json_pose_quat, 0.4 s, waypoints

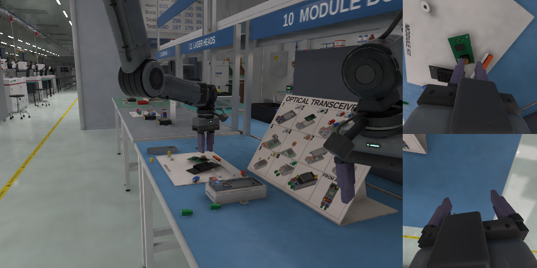R 258 -260 146, 26 -3 -97, 3 -100 4, 94. L 453 434 52, 0 0 -100, 100 -5 0, 28. Base. Camera -209 -427 341, 58 78 -21, 80 -60 0
{"right": {"position": [0.258, -0.260, 0.146], "rotation": [0.019, 0.991, 0.020, 0.130], "gripper": 0.094}, "left": {"position": [0.453, 0.434, 0.052], "rotation": [0.002, -0.725, -0.689, 0.001], "gripper": 0.028}, "base": [0.000, 0.000, 0.000]}

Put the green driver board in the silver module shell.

{"left": {"position": [0.442, 0.434, 0.040], "rotation": [0.002, -0.724, -0.689, 0.001]}, "base": [0.000, 0.000, 0.001]}
